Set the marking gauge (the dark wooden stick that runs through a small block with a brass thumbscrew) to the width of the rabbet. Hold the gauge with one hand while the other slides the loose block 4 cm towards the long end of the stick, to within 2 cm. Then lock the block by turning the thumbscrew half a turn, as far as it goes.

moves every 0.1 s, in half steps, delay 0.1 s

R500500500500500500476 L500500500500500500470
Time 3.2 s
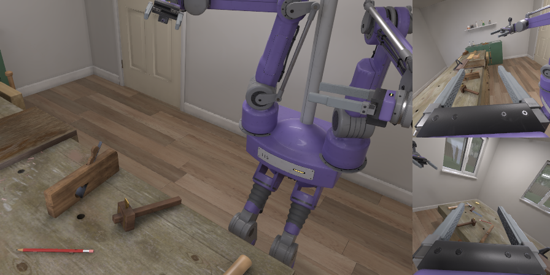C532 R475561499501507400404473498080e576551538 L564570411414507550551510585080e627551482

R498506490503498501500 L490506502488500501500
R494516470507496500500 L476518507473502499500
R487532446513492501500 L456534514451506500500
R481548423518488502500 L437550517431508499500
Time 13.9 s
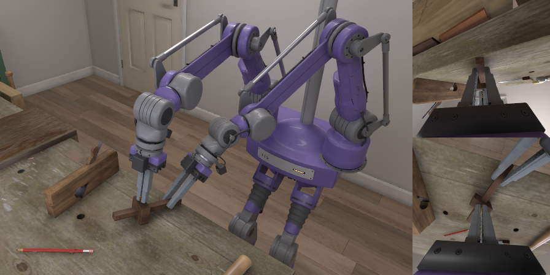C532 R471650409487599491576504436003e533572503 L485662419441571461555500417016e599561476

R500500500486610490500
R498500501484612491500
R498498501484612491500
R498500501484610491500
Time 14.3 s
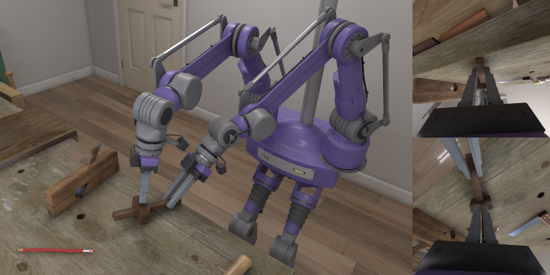C532 R471650409487599491506491401003e533572503 L485662419441571461555500416016e599561476

R500500500486610490500
R500500500486604490500
R500500500487594492500
R498500501491570494500
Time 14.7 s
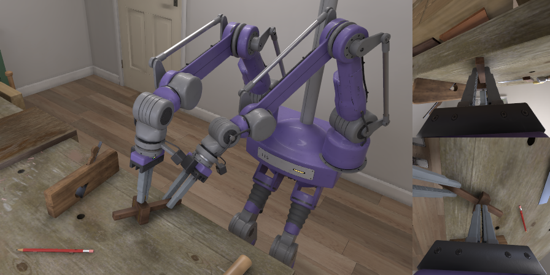C532 R471650409487599490435484426003e533572503 L486662419441571461555500416016e599561476

R498500501495546496500
R498500501499522498500
hold
R501500502500502500500
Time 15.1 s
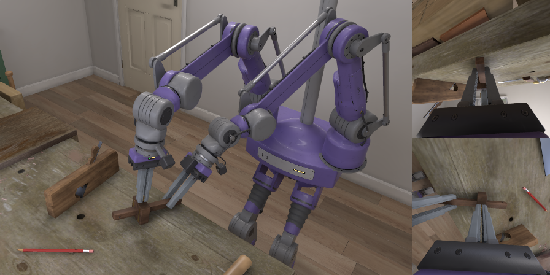C532 R471650409487599491416484448003e533572503 L485662419441571462554500416016e599561476

hold
R501500502500502500537 L502500499500498500534
R500500500
L499500498
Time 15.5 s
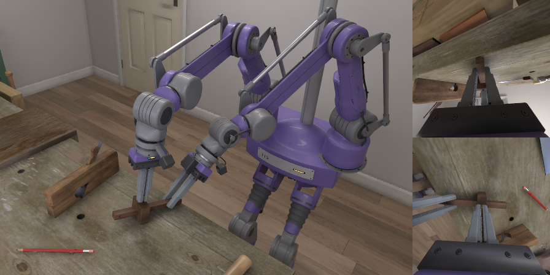C532 R471650409487599491416484448003e533572503 L486662419441571462554500416020e599561476

hold
hold
hold
hold
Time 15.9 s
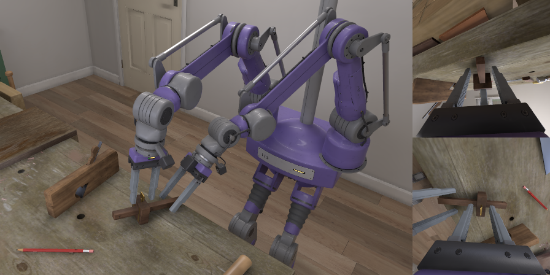C532 R471650409487599491416484449040e533572503 L485662419441571461555500417050e599561476

hold
R500498500 L503498501
R501488502 L509490506
R505474504 L518478512
R508456509 L532460522
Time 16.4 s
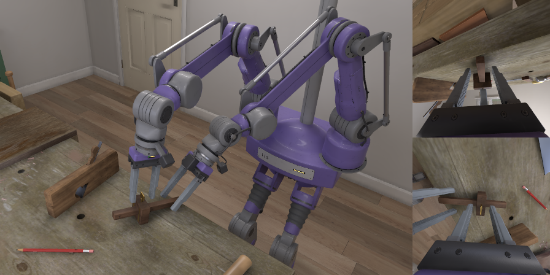C532 R472647410487599491416484449040e534572504 L487659420442571461555500417050e601559478

R512442514 L541446527
R515436519 L546438531
R518436526 L546436531
R521440537 L542434529
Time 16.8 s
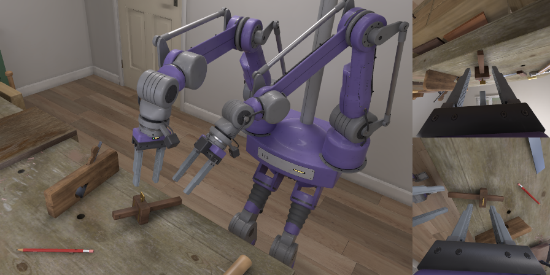C532 R475634413487599491416484449040e537567508 L497647426442571461555500417050e615553484

R524446544 L537436525
R522460543 L528448519
R518474536 L518464512
R509490520
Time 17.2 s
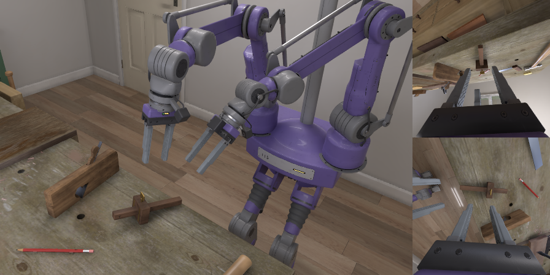C532 R479625422487599491416484449040e541560517 L503636430442571461555500417050e627550489

R502498506 L500496500
hold
hold
hold
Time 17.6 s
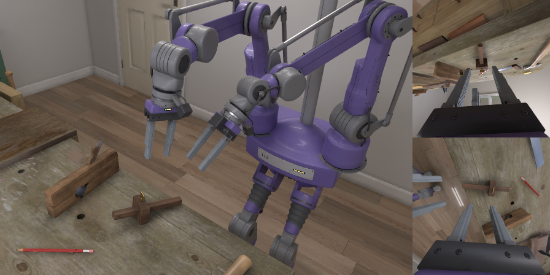C532 R479625423487599491416484449040e542560518 L503635430442571461555500417050e627550490

hold
L500500500
hold
hold
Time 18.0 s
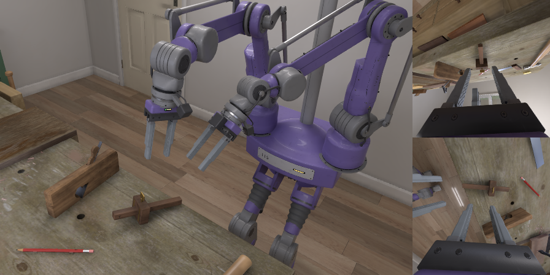C532 R479625423487599491416484449040e542560517 L503635430442571461555500417050e627550490

hold
hold
hold
hold
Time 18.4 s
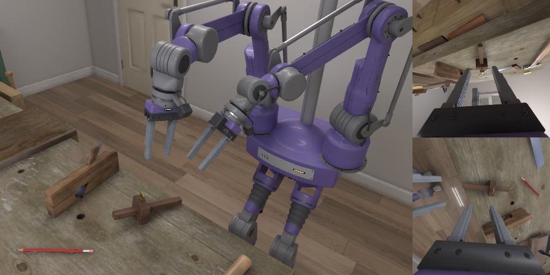C532 R479625423487599491416484449040e542560517 L503635430442571461555500417050e627550490

done
